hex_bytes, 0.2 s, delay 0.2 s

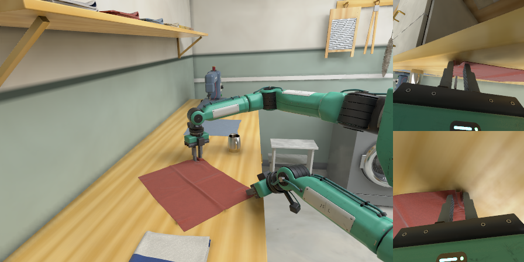R -23 509 1036, -2 100 -1, 85 2 53, 20. L 176 505 736, -41 64 65, -85 -1 -53, 20. Camera 522, -2 34 94, 100 5 0

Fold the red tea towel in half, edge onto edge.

8007F57FF800800800E427FB80B805800800800E61
